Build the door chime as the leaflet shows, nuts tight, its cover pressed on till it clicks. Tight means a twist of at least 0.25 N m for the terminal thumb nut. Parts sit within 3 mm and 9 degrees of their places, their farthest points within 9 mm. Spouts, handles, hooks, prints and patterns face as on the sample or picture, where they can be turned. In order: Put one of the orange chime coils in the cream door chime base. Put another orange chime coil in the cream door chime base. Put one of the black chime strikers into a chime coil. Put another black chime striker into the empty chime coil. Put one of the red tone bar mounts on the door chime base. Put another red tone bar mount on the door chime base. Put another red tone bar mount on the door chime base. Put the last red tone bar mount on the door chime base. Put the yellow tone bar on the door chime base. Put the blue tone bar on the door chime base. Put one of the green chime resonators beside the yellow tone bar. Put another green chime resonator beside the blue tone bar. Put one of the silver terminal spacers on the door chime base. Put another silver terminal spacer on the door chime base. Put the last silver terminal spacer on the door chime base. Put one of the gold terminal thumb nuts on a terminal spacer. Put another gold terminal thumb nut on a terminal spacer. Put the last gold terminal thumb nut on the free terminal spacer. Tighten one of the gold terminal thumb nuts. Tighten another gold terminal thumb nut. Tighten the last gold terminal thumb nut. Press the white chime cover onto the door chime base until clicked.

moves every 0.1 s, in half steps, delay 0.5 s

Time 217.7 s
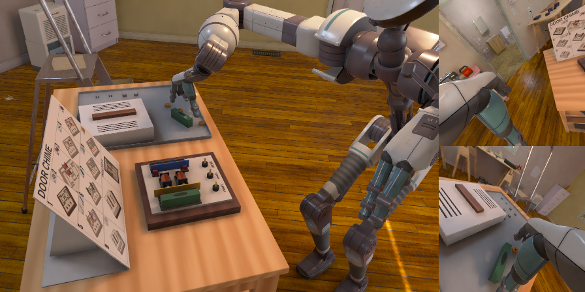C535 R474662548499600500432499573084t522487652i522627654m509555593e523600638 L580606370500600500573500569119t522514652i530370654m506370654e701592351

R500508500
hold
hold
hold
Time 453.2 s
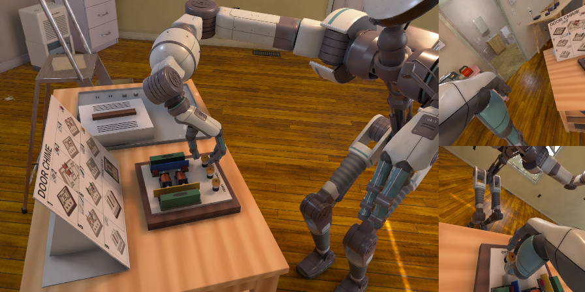C535 R495662471498600498600501492027t521534654i534582655m509581654e488592577 L580607370500600500573500569119t522514652i530370654m506370654e701592351

Rt500506500i500495500m500495500
Ri500495500m500495500
Rt501500500i499499500m501500500
Rt501510497i499496499m500496498
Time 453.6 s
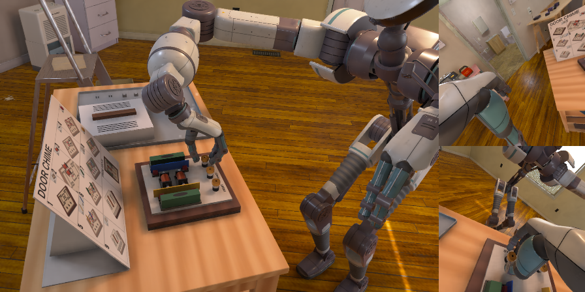C535 R495663471499600500600501509027t521534654i534582655m509581654e486591571 L580606371500600500573500569119t522514652i530370654m506370654e701592351

Rt502518493i498493497m500492496
Rt502520493i499491497m499491496
R502500500500502500500t502518494m499491496
R502500502500530500500t502519494i499491497m499490496
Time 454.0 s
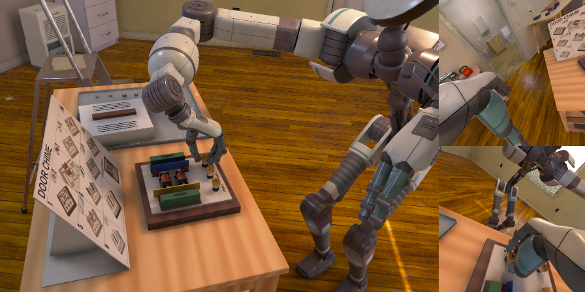C535 R495663471499600500600501509018t521539654i534577655m509577655e486591571 L580607370500600500573500569119t522514652i530370654m506370654e701592351

R503500504500570502500t502524492i498489497m500488496e516500570
R503500504498598502500t503527490i498488496m500487495
R501500504498606502500t503528490e533502611
R501500504498602502500t503526491i498490497
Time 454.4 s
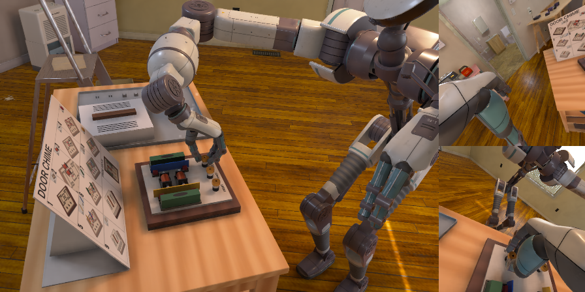C535 R495663471499600500600501509013t522542652i533575654m509576654e486591571 L580607370500600500573500569119t522514652i530370654m506370654e701592351

R502500502496598501500t503523492i498491497m499489495e537498591
R502500502496590501500t504519494i499493498m499490496
R502500502496580500500t503517495i499493498m499491497e531492562 Le498498500
R502500500496572500500t503515495i499494498m500492497
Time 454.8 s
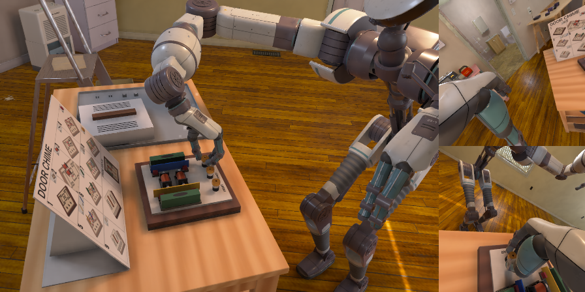C535 R495663471498600501591502458013t521542652i533574654m509576654e489591583 L580607370500600500573500569119t522514652i530370654m506370654e701592351

R502500500498568502500t502513496i499495498
R502500500498566502500t502512496
R502500500498564502500m499492497
R502500500500564502500t502513496
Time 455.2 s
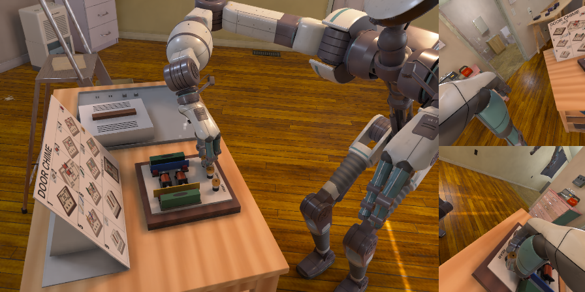C535 R496663471498600502544502410013t521542652i534574654m509576654e496591601 L580606370500600500573500569119t522514652i530370654m506370654e701592351

R502500500500566502500t502515495i498493498m499491496
R500500500500568502500t503517495i498492498m500490496
R500500500500570502500
R500500500500576502500t502518494i498491497m500490496e477492455
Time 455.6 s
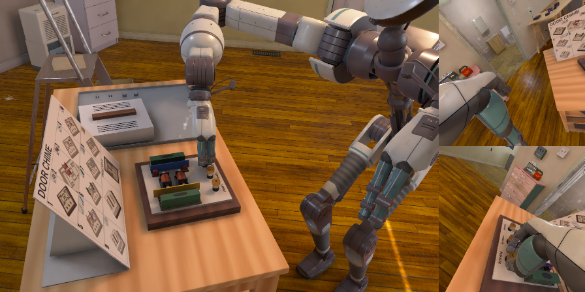C535 R496662471499600501497501400014t521542653i534575654m509577654e500590609 L580607370500600500573500569119t522514652i530370654m506370654e701592351

R500500500500582502500t501517495
R500500498502590502500t501516495e461484411
R500500498502598502500e456482386
R498500498501604504500t501515495i499492497m499491496
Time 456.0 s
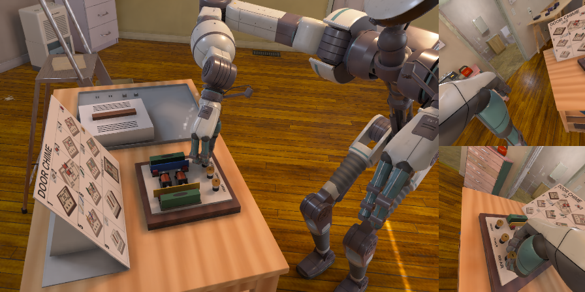C535 R496662471499600501451501413013t522542652i534575654m509576654e500591609 L580607370500600500573500569119t522514652i530370654m506370654e701592351

R498500500502606502500i499493498e462486366
R498500500504604502500t501514495m499492497e472480368
R500500500504604500500t501516495e486444369 Le500500498
R500500500504582500500e499430395
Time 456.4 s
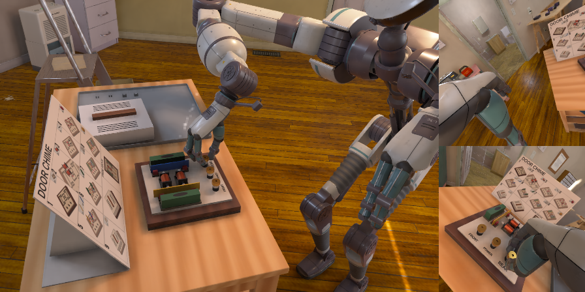C535 R496662471500600501410501457013t522542653i533575654m509576654e494589597 L580607370500600500573500569119t522514652i530370654m506370654e701592351

R500498502504542502500
hold
hold
hold
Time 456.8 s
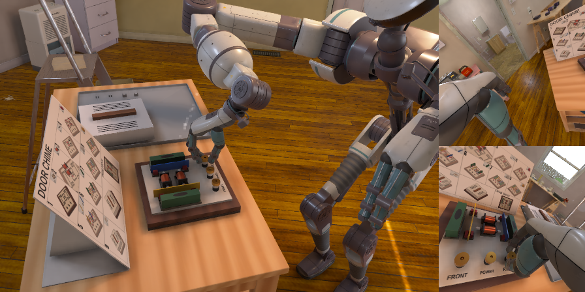C535 R496663470500600500405500531013t522541653i534575654m509575654e487586571 L580607370500600500573500569119t522514652i530370654m506370654e701592351

Rt500508498i499497499m500496499
Rt500501500i500501500m500501500
Rt500499500
Ri500501500m500501500
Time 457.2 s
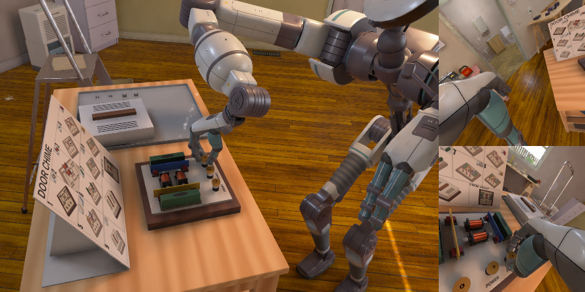C535 R496663470499600501418499557013t522541653i534575654m508575654e487577558 L580607370500600500573500569119t522514652i530370654m506370654e701593351

Ri500501500m500501500
Rt499500499i500501500m500502500
Rt499497499i500504500m500504500
hold
Rt499497500
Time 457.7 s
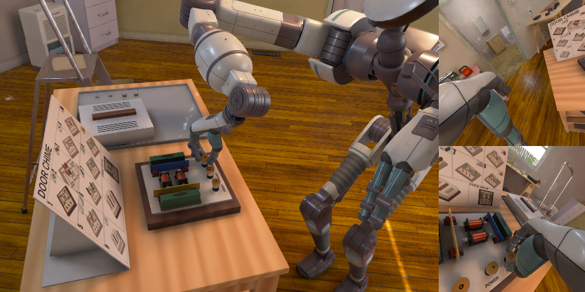C535 R496662470499600501418499557017t523539653i534576654m508576654e487577558 L580607370500600500573500569119t522514652i530370654m506370654e701593351

Rt499499500m500502500
Rt499499501i500501500
hold
R500496500500476498500
R500490500500430498500e510484564
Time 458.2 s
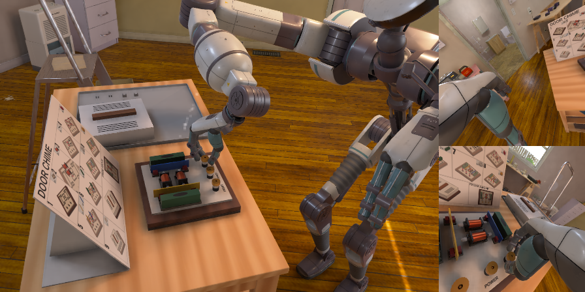C535 R496662471499600501418499557024t522536652i534580654m509580654e487577558 L580607370500600500573500569119t522514652i530370654m506370654e701593351

R500486502500398498500e517484605
R501490504498388500500e524502630
R501498504498390500500e529524643
R501500504498394498500e537528638
R500500502498400498500
R500498502496410498500
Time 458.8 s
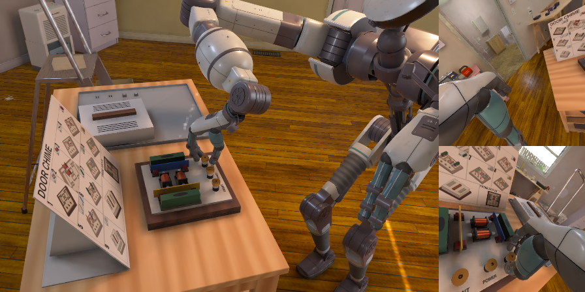C535 R496662470500600502407500537026t521534653i534581654m509581654e487576564 L580607370500600500573500569119t522514652i530370654m506370654e701593351

R500498502496418498500e534522583
R500498502496424498500
R498500500496430498500
R498502500498434498500e513506528
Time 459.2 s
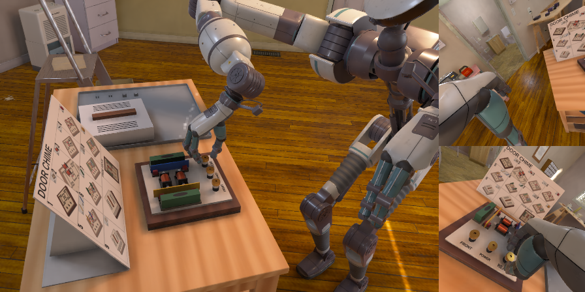C535 R496661471499600503408500460026t521534653i534581654m509581654e493578589 L580606371500600500573500569119t522514652i530370654m506370654e701592351

R498500500498438498500
R498498500498438498500e500518502
R498498500498438498500e495528495
R498500500500438498500e487540488
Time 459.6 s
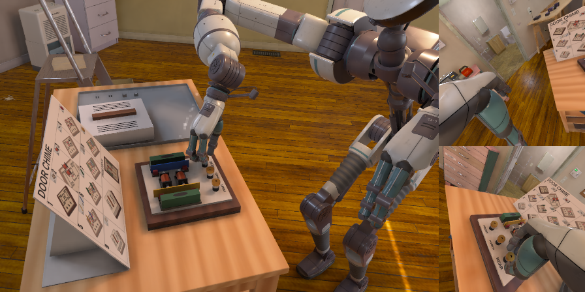C535 R496660471498600502448501415026t521534653i534581654m509581654e499582606 L580606370500600500573500569119t522514652i530370654m506370654e701592351

R498502500500436498500
R498502500500432496500
R498500500500426498500
R500500498500418498500
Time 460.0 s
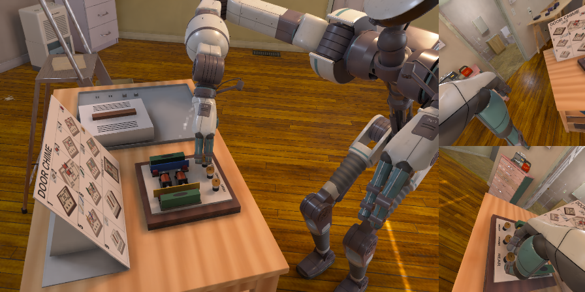C535 R496660471497600501492501400026t521534653i534581654m509581654e501584609 L580607370500600500573500569119t522514652i530370654m506370654e701592351

R500500498502408498500
R498500498502394498500e460504398
R499506496502386498500e460494380
R500512496504384499500
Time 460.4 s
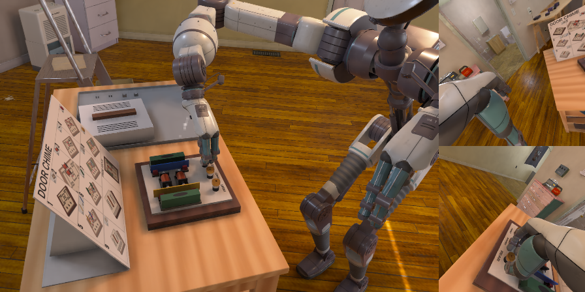C535 R496661472497600501531501405026t521534653i534581654m509581654e498590605 L580606370500600500573500569119t522514652i530370654m506370654e701592351

R500510496504412499500
R500508498504456499500
hold
hold
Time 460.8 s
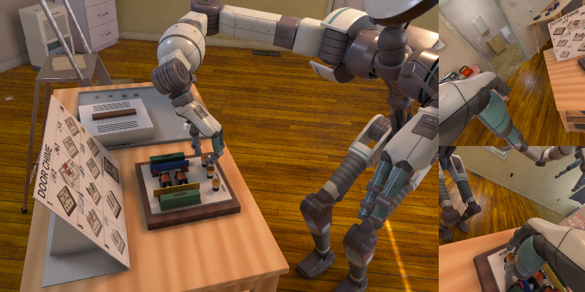C535 R495661472497600499587502450026t521534653i534581654m509581654e491593590 L580606371500600500573500569119t522514652i530370654m506370654e701592351

Rt500501500
Rt500505500i500497500m501497500
Rt500506500i500496500m501495500
Ri500496500
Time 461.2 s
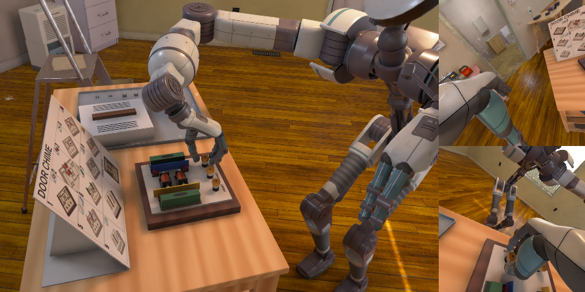C535 R495663471499600499600501509026t521534653i534581654m509581654e486593572 L580607370500600500573500569119t522514652i530370654m506370654e701592351

Rt500503500i500496500m500496500
Rt501510497i499497499m499496498
Rt502519493i498493497m499492496
Rt503523492i498492497m499490495
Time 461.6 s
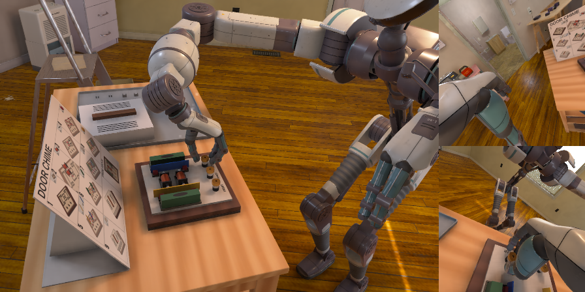C535 R495663471499600500600501509025t521536653i534581654m509581654e486593572 L580607370500600500573500569119t522514652i530370654m506370654e701592351

hold
R502498500500528500500t502525491i499490497m499488495e505496525
R504498500500568502500t502526490
R504498502500596502500t502527490i498489496m499487495e524496596
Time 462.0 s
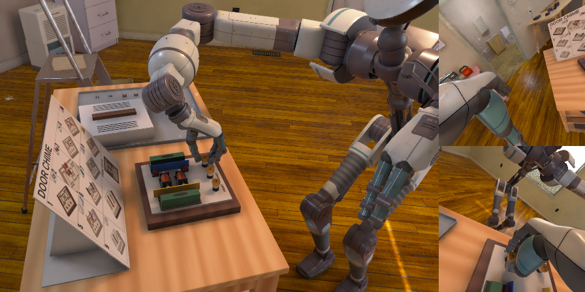C535 R495663471499600500600501509016t521540654i534576654m509577655e486593572 L580607370500600500573500569119t522514652i530370654m506370654e701592351

R502498502498606502500m500488495
R502498500498604500500t502525491i498490497e536494603
R502498500498596502500t501524491i499491497m500489495
R502498500498588502500t501521493i499492498m499490496
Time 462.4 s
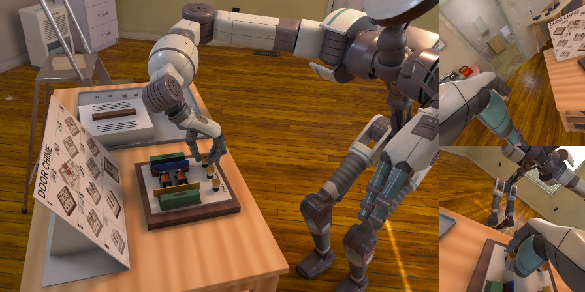C535 R495663471499600500600501502013t522542653i533574653m509576654e487593573 L580607370500600500573500569119t522514652i530370654m506370654e701592351

R502498500496580501500t501520493
R500498500496572501500t501519494i499493498m500491497e524492551
R500498498498568502500t500517495i499494498m500492497
R500498498498566502500t500515495
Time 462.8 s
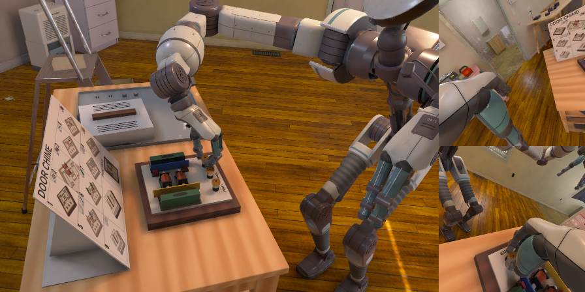C535 R495663471498600502576503435013t522542653i533574653m509576654e492592593 L580606371500600500573500569119t522514652i530370654m506370654e701592351

R500498498498564502500t500515495i499495498m500492497
R500498500500564502500t500514495i499496498m500493497
R500498500500566502500t500513496i499496499
R500498498500568502500t500513496
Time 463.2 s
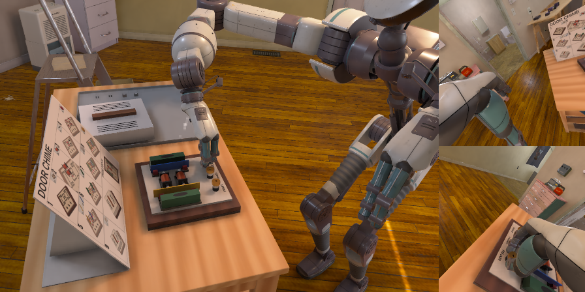C535 R496663471499600502527502404013t522542653i534574654m508577654e498591606 L580607370500600500573500569119t522514652i530370654m506370654e702592351

R500498498500570502500t501516495i498493498m499491496
R498498498500578502500e475492455
R498498498500584502500i499494498
R498498498502590502500t500516495m500492497e461484411
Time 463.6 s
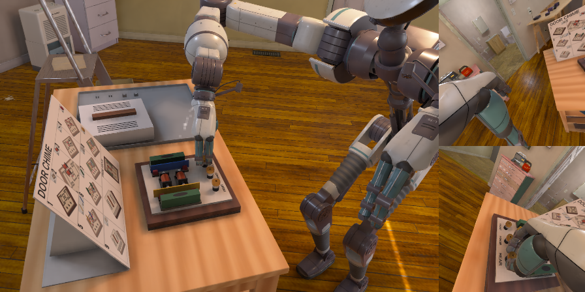C535 R496663471499600502481501402013t521542653i534575654m509577654e500591610 L580606370500600500573500569119t522514652i530370654m506370654e701592351

R498498498502598502500
R498498500502604502500e457482372
R498498500504606502500
R498498500504606502500e472484370
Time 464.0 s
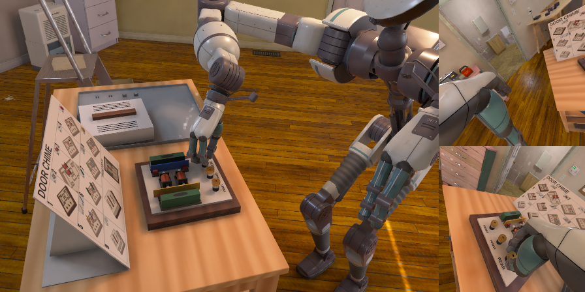C535 R496663471500600501434501425013t522542653i533575654m509577654e498591605 L580607370500600500573500569119t522514652i530370654m506370654e701592351

R498498500504606500500e486446371 Le504494500
R500498500504582500500t500515495i499496498m500493497e496430401
R500498502504542500500
R500498502504512500500t500514496i499496499
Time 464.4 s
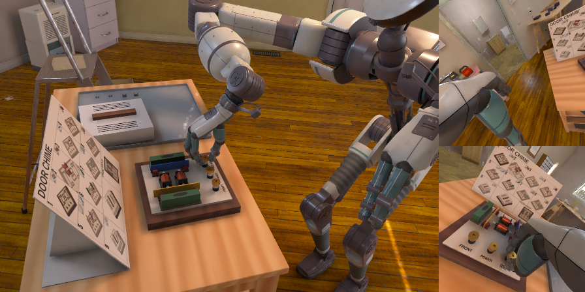C535 R497663470500600500401500485013t522542653i534574654m509577654e490589584 L580607370500600500573500569119t522514652i530370654m506370654e701592351

R500498504t500512496i499496499m499493497
Rt501516495i499495499m499492497
Rt500509497i499498499m500496498
Rt500501500i500501500m501500500
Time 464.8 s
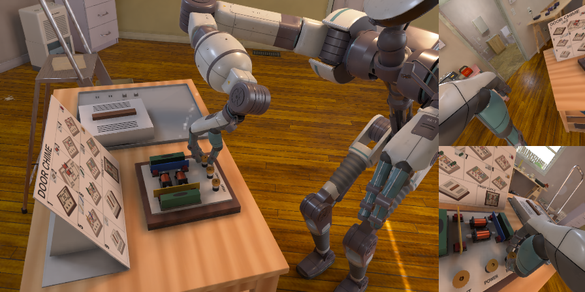C535 R496663470500600500415500553013t521541653i534574654m509576654e486581560 L580607370500600500573500569119t522514652i530370654m506370654e701592351

Rt500499500m501501500
Ri500501500m500501500
Ri500501500m500501500
Rt500500499i500502500m500502500
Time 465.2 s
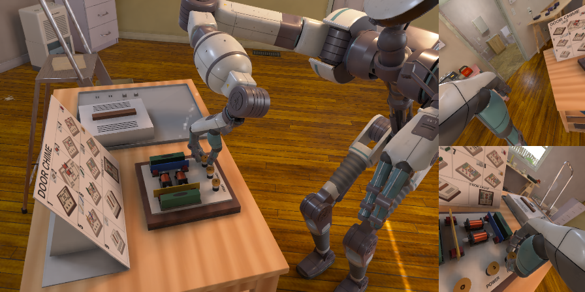C535 R496663470499600501418499557014t521541653i534574654m509576654e486579558 L580607370500600500573500569119t522514652i530370654m506370654e701592351

Rt499498500i500504500m500504500
Rt499497500i500505500m500503500
Ri500502500
Rt500498500
